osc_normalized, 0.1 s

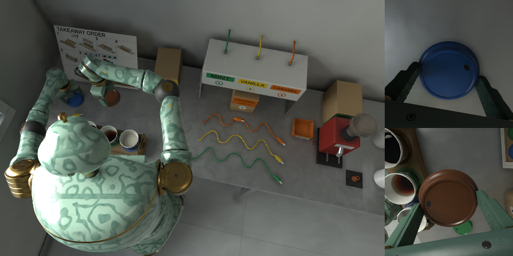R 452 74 268, 0 1 -100, 98 -18 0, 79. L 569 343 21, 0 1 -100, 54 -84 -1, 83. Base. Camera -105 -281 1277, 37 -1 -93, 0 -100 1

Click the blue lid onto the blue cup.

[0.000, 0.000, 0.000, 0.000, 0.000, 0.000, -0.39, 0.001, 0.001, 0.003, 0.000, 0.000, 0.000, -0.45, 0.000, 0.000, 0.000]
